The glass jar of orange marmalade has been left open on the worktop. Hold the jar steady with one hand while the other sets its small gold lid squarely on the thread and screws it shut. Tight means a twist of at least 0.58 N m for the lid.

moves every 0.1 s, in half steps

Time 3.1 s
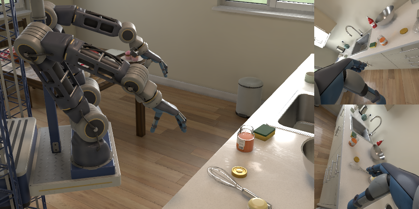C526 R507656521500600500598500519080t513490603i518589604m503590605r489590602e406585526 L496647622500600500402500481081t513510603i518411604m503411605r489410602e391582610

R498498500t500501500i500499500m500499500r500499500 L498498500
R510500504500504500500t500505501i500495501m500495500r500495500 L514502500494500498500
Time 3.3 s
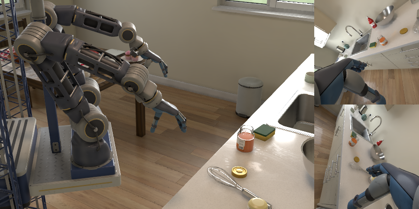C526 R507656521500600500598500519080t513491604i518588605m503589605r489589602e406585526 L496647621500600499402500481081t513510603i518411604m503411605r489410602e391582610

R530504511500512500500i500495501 L538510501482502499500
R553510521500516500500t500504501i500497501m501500500r500496500 L566518500474504497500
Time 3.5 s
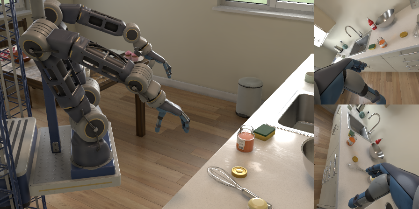C526 R512657522500600500599500513078t513494604i518584605m503585605r490585602e410583528 L501649621500600491402499482081t513510603i518411604m503411605r489410602e396580613

R571512528500518500500t500501500i500499500m500498500 L588524500470504497500
R579516530500520500500 L600528499468504497500
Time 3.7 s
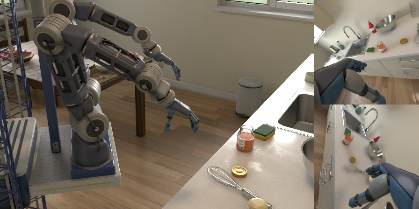C526 R520659526499600500600501506077t513495604i518583605m504585605r490584602e419579532 L512652621501598479401498484081t513510603i518411604m503411605r489410602e407577618

R581518530500522498500 L604530499468504497500
R581520530500520498500 L602530497470504495500
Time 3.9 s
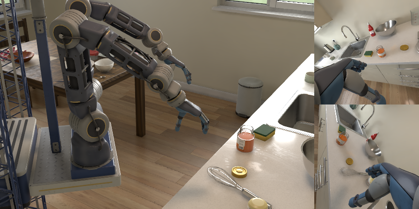C526 R529661529500600500600500498076t513495604i518583605m503584605r490584602e430577538 L524655620501595468401496485081t513510603i518411604m503411605r489410602e421576621

R577522528500520500500 L598530497470504495500
R575524528500520500500 L598532497468504495500
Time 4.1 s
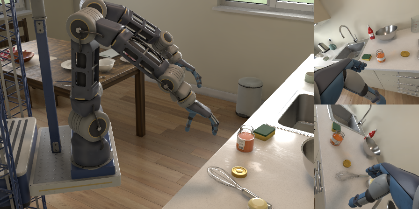C526 R538664532499600500600501490076t513495604i518584605m503584605r490584602e441576546 L535659620502590457401496487081t513510603i518411604m503411605r489410602e436577620

R577526528500520498500 L600534495468504495500
R577530528500520498500 L600536493468504495500
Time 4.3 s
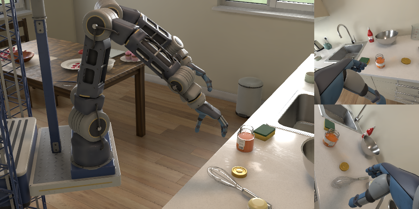C526 R545666534500600500599500485076t513495604i518584605m503584605r490584602e452577556 L543662619502586449401496489081t513510603i518411604m503411605r489410602e451580619

R575534528500520500500 L598540493468502495500
R573538528500520500500 L596544491468502495500
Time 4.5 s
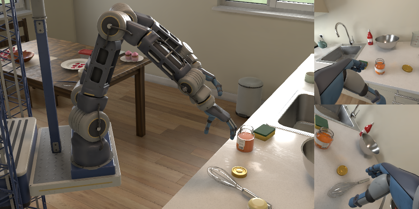C526 R553670537499600500597501477076t513495604i518584605m503584605r490584602e462580564 L555666618503579439400496491081t513510603i518411604m503411605r489410602e464586620

R571542528500522498500 L596546489468504495500
R565548524500522498500 L592550487466504495500e607582523
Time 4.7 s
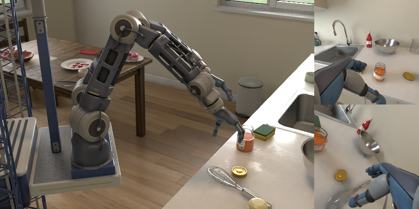C526 R563676541500600500594500467076t513495604i518584605m503584605r490584602e472585571 L568673616503569428400497494081t513510603i518411604m503411605r489410602e477593623

R561556524500520500500 L590556485468504495500
R555564520500520500500 L586562482468504495500
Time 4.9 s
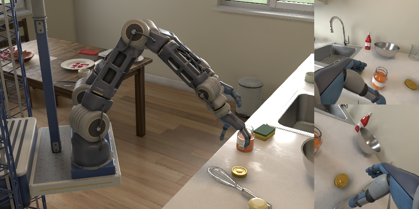C526 R569681543499600500592501462076t513495604i518584605m503584605r490584602e480591578 L576677615502562422400498495081t513510603i518411604m503411605r489410602e488603625

R544572517500520498500 L577570480468502497500
R532572511500520498500 L561574476470502497500
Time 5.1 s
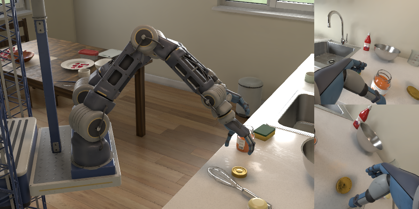C526 R574689545500600500589500455076t513495604i518584605m503584605r490584602e487598583 L585685612502552414400498497081t513510603i518411604m503411605r489410602e497615629

R520564507500518500500 L543570475472502497500
R510550506500514500500 L523556481476502497500
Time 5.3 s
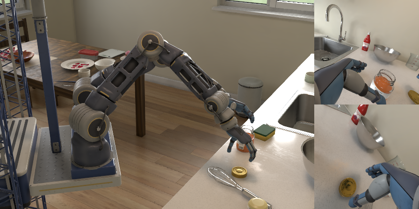C526 R577698546499600500585501448076t513495604i518584605m503584605r490584602e492605587 L591694609501540408400499498081t513510603i518411604m503411605r489410602e503625632

R502534502500510500500 L510538486484502496500
R498518500500506498500 L502520492490500498500
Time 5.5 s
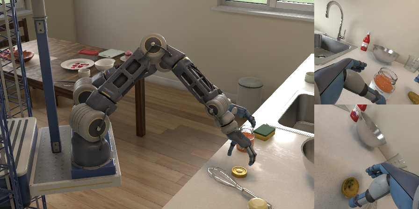C526 R577701546499600500584501445076t513495604i518584605m503584605r490584602e494608590 L591697608501536407400500499081t513510603i518411604m503411605r489410602e505631633

L498508496
hold
